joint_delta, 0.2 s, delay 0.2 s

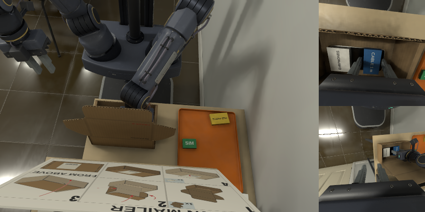R joints -11 14 2 66 -8 99 11, 451 -203 284, 5 23 -97, -1 97 23, 31. L joints -23 40 0 85 -21 64 33, 498 60 25, 0 1 -100, 0 100 1, 55. Torso joints 362. Base. Camera 896 111 890, -50 3 -87, -5 100 6

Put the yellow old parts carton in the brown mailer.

L482455507448513599487500 B500500500
